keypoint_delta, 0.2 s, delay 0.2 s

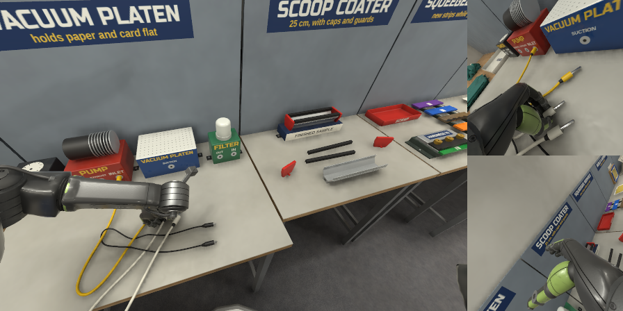R 146 -26 417, -66 19 73, 74 3 67, 96, tips 15 -12 123, 21 106 124, 4 106 125, -13 107 122, -28 104 102. L -223 569 305, 4 100 3, 93 -2 -37, 10, tips 15 -35 124, 21 -61 126, 3 -59 125, -12 -55 122, -28 -56 109. Base. Camera 1404, 0 69 72, 100 0 0

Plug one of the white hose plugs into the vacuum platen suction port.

R500500500 L500504499493500502511500495t503472488i499518493m501508497r500502500l500501500 B500500500
